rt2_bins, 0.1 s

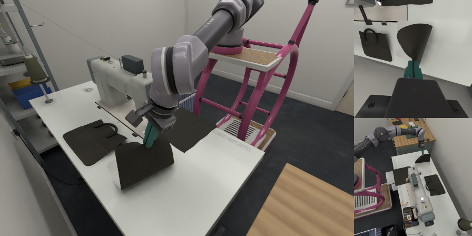R 987 118 937, 10 -36 -93, 5 93 -36, 2. Camera 1191 432 1287, -58 -56 -59, -69 72 -1

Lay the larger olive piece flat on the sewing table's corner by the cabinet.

0 129 140 121 126 123 129 254
